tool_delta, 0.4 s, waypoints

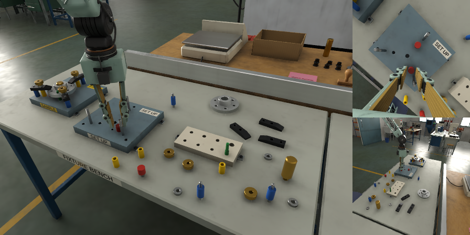R -233 500 703, 0 100 0, 99 0 11, 33. Base. Camera 579, -3 58 81, 100 5 0

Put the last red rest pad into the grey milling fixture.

R473510432500500494500 B500500500
